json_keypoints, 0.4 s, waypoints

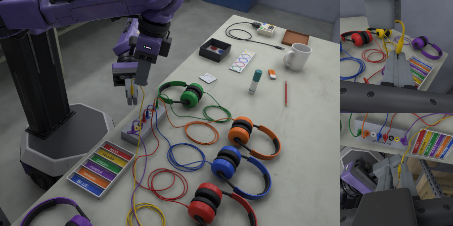R 581 -271 951, -15 -7 -99, 33 -94 2, 18. L 561 -282 883, 56 -82 -12, -83 -56 -3, 2. Camera 842 -762 1327, -26 71 -66, 91 41 9
{"right": {"points": [598.9, -263.0, 1069.2, 575.2, -253.5, 950.4, 587.7, -288.9, 951.1]}, "left": {"points": [494.2, -183.4, 898.0, 551.8, -288.2, 882.8, 570.2, -275.8, 883.5]}}

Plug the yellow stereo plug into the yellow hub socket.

{"right": {"points": [532.2, -287.9, 1045.4, 558.5, -263.8, 929.3, 565.2, -300.8, 929.2]}, "left": {"points": [491.4, -181.5, 916.4, 546.1, -283.6, 883.2, 564.8, -271.2, 883.3]}}
